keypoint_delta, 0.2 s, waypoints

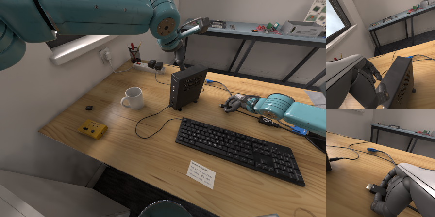R 333 444 394, -46 86 20, 41 0 91, 7, tips 18 31 107, 18 61 108, 6 44 69. L 78 220 405, 34 94 0, -1 0 -100, 3, tips 18 -34 106, 18 -60 108, 6 -44 74. Base. Camera 441, 0 75 66, 100 0 0

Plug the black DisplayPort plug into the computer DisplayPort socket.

R500502500503500506497500494t503524485i505477485m500500498 L500500500500501505500501496t500500500i499500499m500500500 B500500500
